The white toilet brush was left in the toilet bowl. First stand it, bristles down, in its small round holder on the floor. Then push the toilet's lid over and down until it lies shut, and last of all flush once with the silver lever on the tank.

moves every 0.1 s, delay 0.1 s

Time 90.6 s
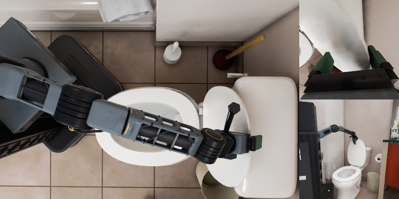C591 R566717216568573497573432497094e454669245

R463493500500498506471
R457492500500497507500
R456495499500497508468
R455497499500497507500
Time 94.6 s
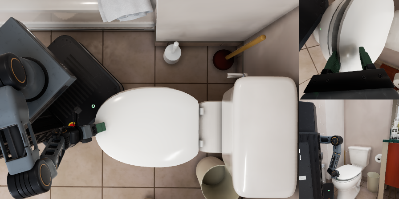C591 R437822216568571516570430516053e409703191

R493500498
R493501498
R493501498
hold
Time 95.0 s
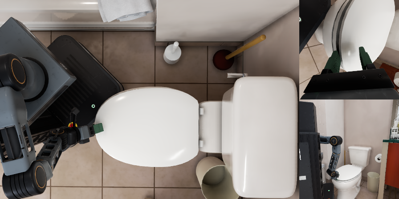C591 R434822215568571516570430516052e406704190

hold
hold
R497491500
R496480499500499500460
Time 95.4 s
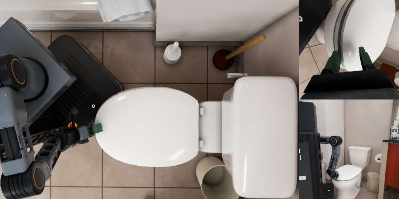C591 R433821215568572516570430516052e404703190

R497469500500499499460
R503463503500500498460
R518463510501500497500
R535467517502499496460
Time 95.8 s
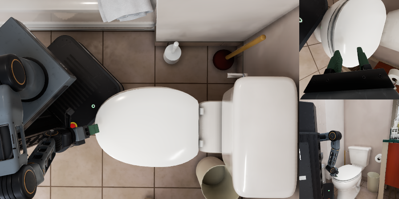C591 R433808216569571516569429516038e403693190

R546473522502498495467
R548478524501499495500
R550479524501499495500
R551479524502499495500
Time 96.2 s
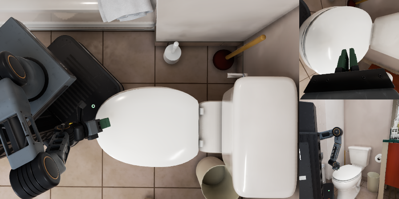C591 R455796226573565519563424516000e428681203

R550479524502499494500
R550479524502499494500
R551479524502498494500
R551479524501498494500
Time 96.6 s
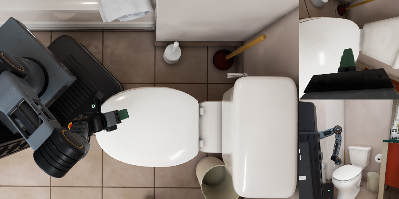C591 R474789234577560522558420515000e441676216

R550478524501499495500
R549479523502499495500
R550479523502499494500
R550479524501499494500
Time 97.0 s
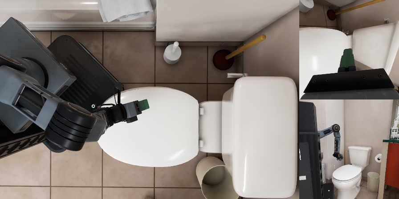C591 R498779245581552525550415514000e451668237

R549479524501499495500
R549478524502498495500
R549479523502499495500
R549479523501499495500
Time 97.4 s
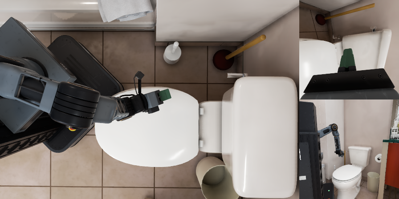C591 R519770255585546527544411513000e454666249

R549479523501499495500
R549479523502499495500
R550481522502499495500
R550483521501499495500
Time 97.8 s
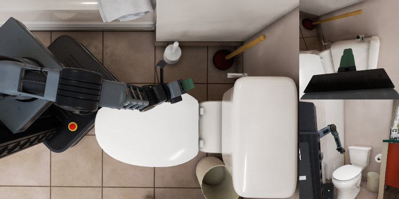C591 R537762263587540529538408512000e455666255

R552487518501499496500
R552493514501499497500
R547499508
R540503503
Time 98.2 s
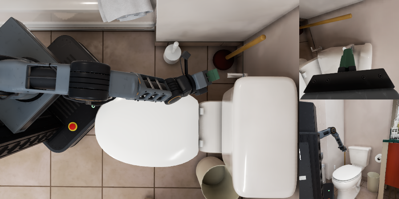C591 R562757271588535531533406511000e461677261

R529504501
R520504500
R509503499
R503502498
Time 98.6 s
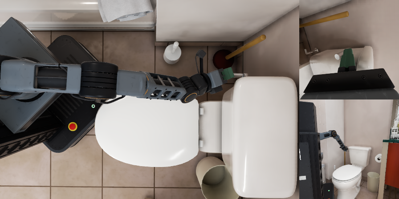C591 R571758271588534531533406511000e463685261

hold
hold
hold
R502501499
R503503499
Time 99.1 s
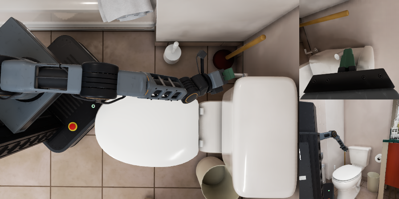C591 R571758271589535531533406511000e463685261

R504504499
R504504499
R504504499
R504504499
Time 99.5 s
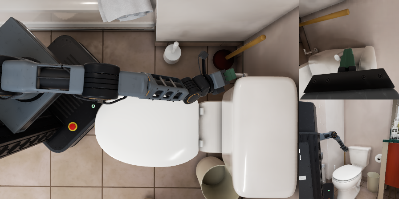C591 R573760270589535531533406511000e464688261

R505504500
R503505500
R501505500
R500505500
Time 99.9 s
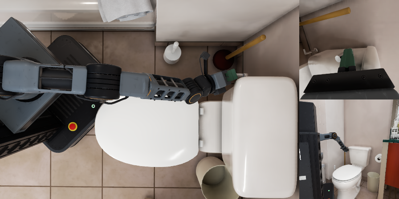C591 R574762270589534531533406511000e465692261

R500506500
R500508500500500500500
R500508500
R500508500
